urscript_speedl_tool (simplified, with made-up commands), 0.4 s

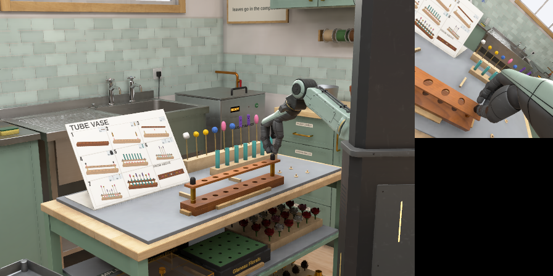R 233 446 1797, 0 100 0, -64 0 77, 2, tips 20 45 149, 30 67 150, 8 66 150, -13 48 80. Base. Camera 592, 0 22 98, 100 1 0

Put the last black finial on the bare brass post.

speedl(in_tool([0.000, -0.001, 0.025, 0.00, 0.00, 0.00]), a=5)
rq_move(255)
set_thumb([0.002, 0.020, -0.006])
set_index([-0.001, -0.013, -0.003])
set_middle([0.000, -0.012, -0.005])
set_ring([0.000, 0.000, 0.000])
set_base([0.000, 0.000, 0.000])
